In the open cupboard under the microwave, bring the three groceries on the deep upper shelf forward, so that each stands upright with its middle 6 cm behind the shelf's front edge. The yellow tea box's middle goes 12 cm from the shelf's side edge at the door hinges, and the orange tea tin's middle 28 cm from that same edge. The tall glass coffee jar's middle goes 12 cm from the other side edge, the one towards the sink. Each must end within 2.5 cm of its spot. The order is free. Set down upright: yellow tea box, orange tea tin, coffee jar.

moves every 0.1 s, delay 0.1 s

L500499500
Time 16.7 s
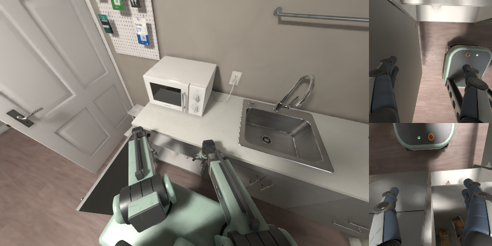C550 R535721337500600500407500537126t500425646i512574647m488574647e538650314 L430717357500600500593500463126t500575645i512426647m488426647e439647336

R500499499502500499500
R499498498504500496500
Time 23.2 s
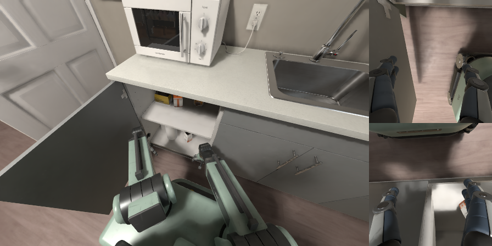C550 R533717337508599508407504538126t500425646i512574647m488574647e532646310 L429715359500600500593500462126t500575645i512426647m488426647e438644338

hold
hold
R501500500 L505488509502499499500t500496500i500505500m500505500
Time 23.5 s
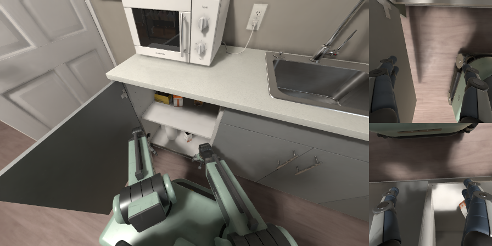C550 R533717337508599508407504538126t500425646i512574647m488574647e532647310 L429715359500600500593500462126t500575645i512426647m488426647e438644338

L511475519503497497500t500491501i500505501m500505501
L517461528505496495500t500492503i500506502m500506502
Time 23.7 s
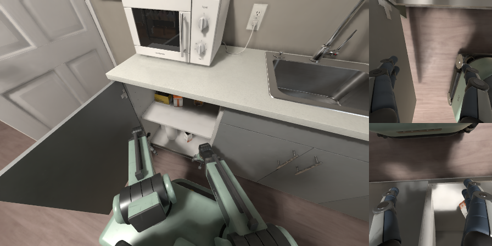C550 R533717337508599508407504538126t500425646i512574647m488574647e532647310 L430713361501600501593500463126t500573646i512429647m488429647e438644338

L520454533507495494500t500498500i500503500m500503500
L523451534508495494500t500499499i500503499m500503499
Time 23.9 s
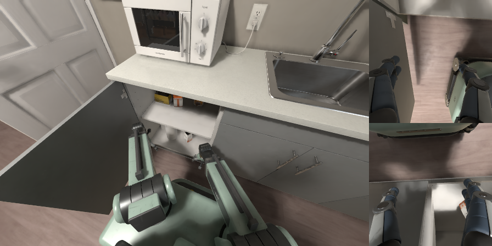C550 R533717337508599508407504538126t500425646i512574647m488574647e532647310 L433706366504600504594498465119t500567647i512431648m488431648e439639341

L525450535509494495500t500500498
L526450534509494495500t500498499i500503499m500503499
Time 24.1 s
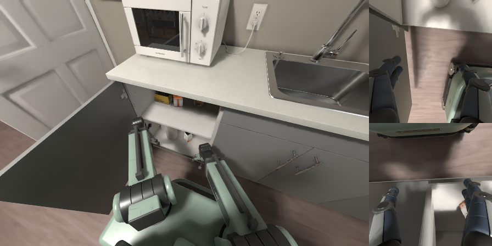C550 R533717337508599508407504538126t500425646i512574647m488574647e532647310 L437698372507599509595496468116t500567646i512434647m488434647e440633343

L527450534510493495500t500497500
L529452534511493496500t500490502i500508502m500508502
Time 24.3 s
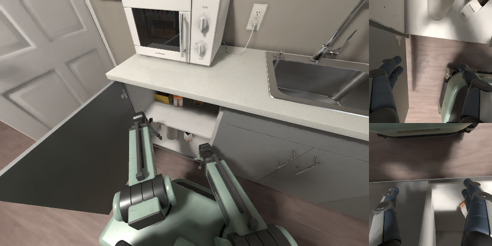C550 R533717337508599508407504538126t500425646i512574647m488574647e532647310 L441689378509599514596496471114t500566646i512436647m488436647e443627345

L531454535512493496500t500498500i500501500m500501500
L535459536513492497500t500494501i500506501m500506501
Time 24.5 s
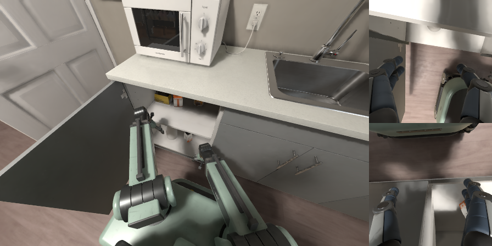C550 R533717337508599508407504538126t500425646i512574647m488574647e532647310 L446681384510597521597495475105t500561647i512439647m488439647e446621347

L538464538514492497500t500504499i500498499m500498499
L541471540515491498500t500503499
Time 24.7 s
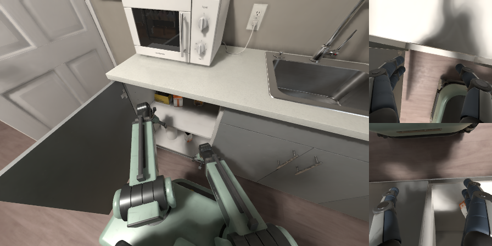C550 R533717337508599508407504538126t500425646i512574647m488574647e532647310 L452674390511595529598495479103t500560647i512440647m488440647e450616348

L543477542516491499500
L544484544517491499500
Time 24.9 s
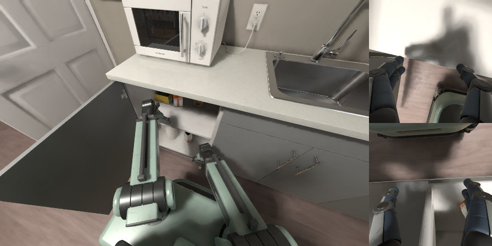C550 R533717337508599508407504538126t500425646i512574647m488574647e532647310 L461668400509591540599496486108t500564646i512438647m488438647e458613350

L545489546517491500500
L544493547516491500500
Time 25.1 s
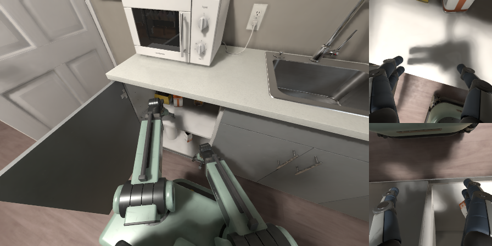C550 R533717337508599508407504538126t500425646i512574647m488574647e532647310 L466666405508588547599497489109t500564646i512438647m488438647e462612351

L542495547515491500500
L535497542513493500500
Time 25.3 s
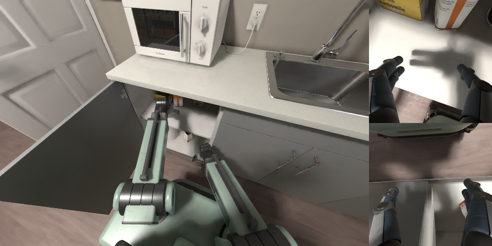C550 R533717337508599508407504538126t500425646i512574647m488574647e532647310 L474665414505583555600498495109t500564646i512438647m488438647e469614354

L526498535511494501500
L515498522
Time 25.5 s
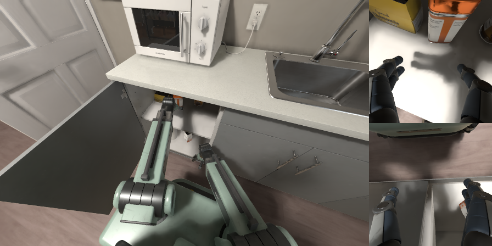C550 R533717337508599508407504538126t500425646i512574647m488574647e532647310 L480665421502579561600498499109t500564646i512438647m488438647e475615358

hold
hold
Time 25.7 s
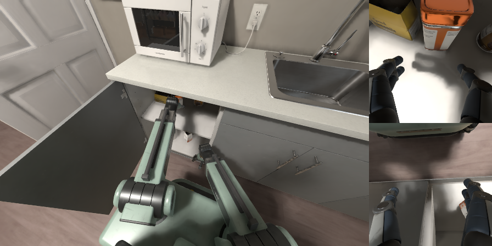C550 R533717337508599508407504538126t500425646i512574647m488574647e532647310 L482664425500577564600499501109t500564646i512438647m488438647e479616361

L501500500501500500500
hold
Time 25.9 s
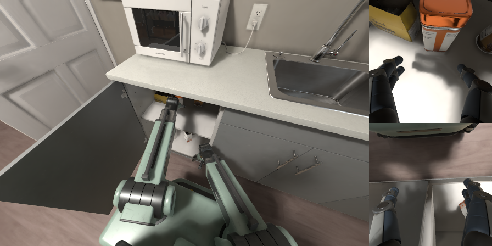C550 R533717337508599508407504538126t500425646i512574647m488574647e532647310 L482664425500576564600499501109t500564646i512438647m488438647e479617361

hold
hold
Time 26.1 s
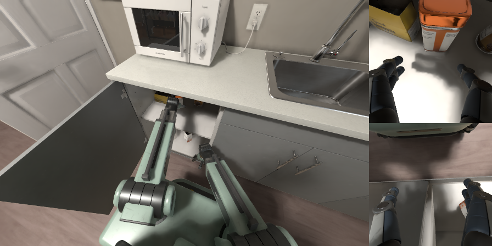C550 R533717337508599508407504538126t500425646i512574647m488574647e532647310 L483664425500576565600499501109t500564646i512438647m488438647e480617361

L509498516505497501500t500493500i500505500m500505500
L516497532509495501500
L516497546512495502500t500495500i500505500m500505500
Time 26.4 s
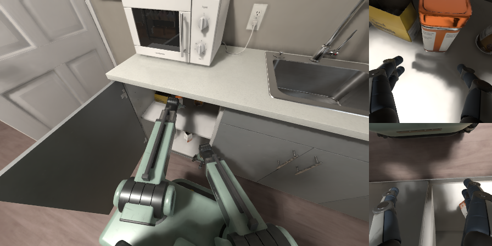C550 R533717337508599508407504538126t500425646i512574647m488574647e532647310 L483664426499575566600499502107t500563646i512439647m488439647e480617361

L508497549511496501500i500503500m500503500
L501497543509498501500t500497501i500505501m500505501
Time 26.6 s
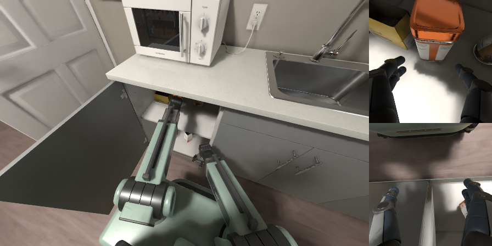C550 R533717337508599508407504538126t500425646i512574647m488574647e532647310 L486664436496569572600500506098t500558646i512443647m488443647e485620369

L498498532t500499500i500501500m500501500
L498499519503500500500t500495500i500506500m500506500
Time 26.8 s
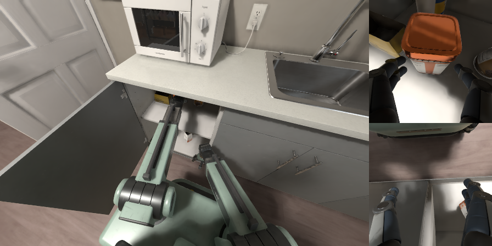C550 R533717337508599508407504538126t500425646i512574647m488574647e532647310 L486663444494566575600500507095t500557646i512445647m488445647e486621374

Lt500502500i500499500m500499500
L500499502501500500500t500502500i500498500m500498500
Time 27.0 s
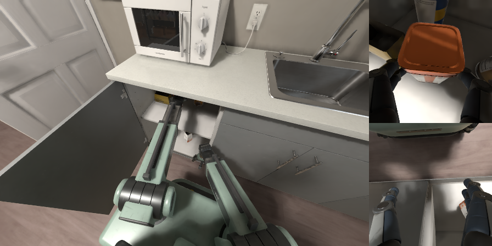C550 R533717337508599508407504538126t500425646i512574647m488574647e532647310 L486663447494565576600500507093t500555646i512446647m488446647e486621376

hold
hold
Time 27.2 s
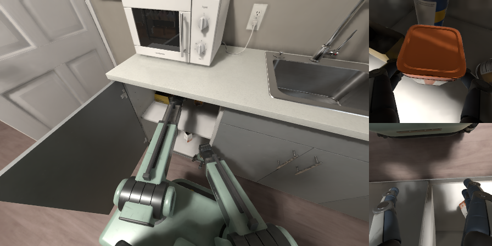C550 R533717337508599508407504538126t500425646i512574647m488574647e532647310 L486663447495564576600500507095t500557646i512445647m488445647e485622376

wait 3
L500498500
hold
hold
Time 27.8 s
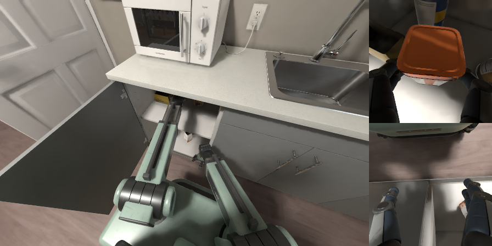C550 R533717337508599508407504538126t500425646i512574647m488574647e532647310 L486663447494564576600500507096t500557646i512444647m488444647e486622376

hold
Lt500493500i500505500m500505500
Lt500487500i500511500m500511500
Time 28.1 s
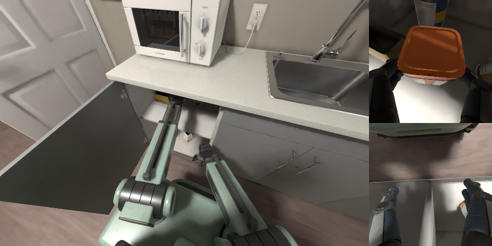C550 R533717337508599508407504538126t500425646i512574647m488574647e532647310 L486663447494564576600500507096t500557646i512444647m488444647e485622376

Li500511500m500511500
Li500511500m500511500
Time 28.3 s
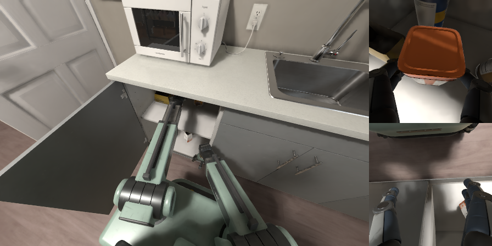C550 R533717337508599508407504538126t500425646i512574647m488574647e532647310 L486663447494564576600500507086t500551646i512449647m488449647e485622376

Lt500497500i500511500m500511500
Lt500506500i500501500m500501500
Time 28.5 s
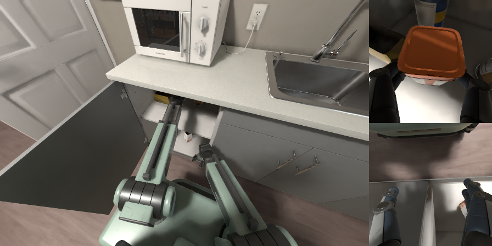C550 R533717337508599508407504538126t500425646i512574647m488574647e532647310 L486663447494564576600500507073t500546646i512455647m488455647e486622376

Lt500495499i500505499m500506499
Lt500482498i500511498m500512498
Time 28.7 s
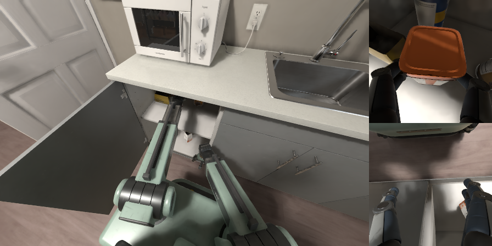C550 R533717337508599508407504538126t500425646i512574647m488574647e532647310 L486663447494564576600500507072t500547646i512459647m488458647e485622376

Lt500476497i500518497m500518497
L500496498
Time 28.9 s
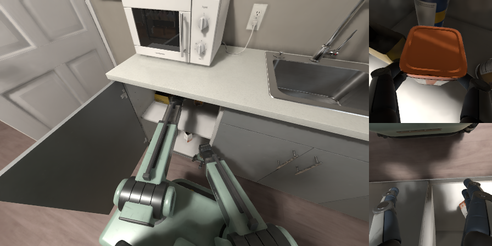C550 R533717337508599508407504538126t500425646i512574647m488574647e532647310 L486663447494564576600500507069t500545646i512460646m488459646e485622376

L499492496t500472495i500524496m500524496
L498487494
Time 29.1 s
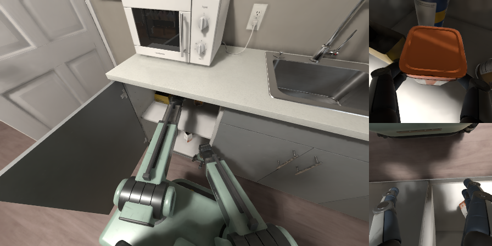C550 R533717337508599508407504538126t500425646i512574647m488574647e532647310 L486663447494564576600500507068t500545646i512460646m488460646e485621376

R500499500 L498484494m500524496
L499487495
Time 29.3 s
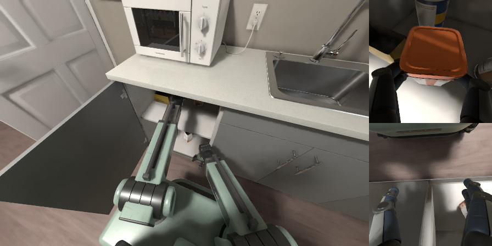C550 R533717337508599508407504538126t500425646i512574647m488574647e532647310 L486661446494564576600500507067t500545646i512461646m488460646e485620375

hold
hold
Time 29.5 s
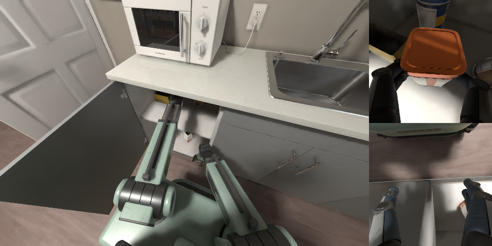C550 R533717337508599508407504538126t500425646i512574647m488574647e532647310 L485659445494564576600500507067t500545646i512461646m488461646e485618374

hold
hold
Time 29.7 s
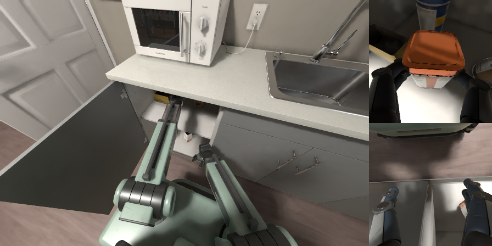C550 R533717337508599508407504538126t500425646i512574647m488574647e532647310 L485658445494564576600500507067t500545646i512461646m488461646e485618374

hold
L500498495503503500500
